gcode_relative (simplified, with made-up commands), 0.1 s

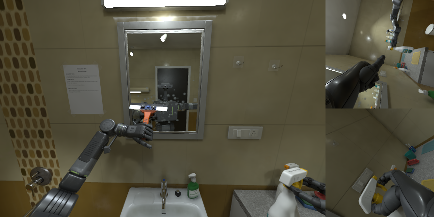R 503 -302 1230, 82 58 0, 58 -82 0, 56, tips 13 9 124, 23 79 126, 5 81 126, -10 43 56, -22 42 51. L 547 238 1272, 59 -55 -59, 27 82 -50, 0, tips 69 -93 80, 22 -43 73, 5 -38 68, -11 -38 68, -29 -47 77. Base. Head 18 11. Camera 78 26 1543, 93 31 -20, 32 -95 0

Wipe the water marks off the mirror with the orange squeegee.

T1 G91 G1 X0.0 Y0.0 Z0.0 A0.0 B0.0 C0.0 S40.6
T2 G91 G1 X-0.4 Y-0.2 Z-19.7
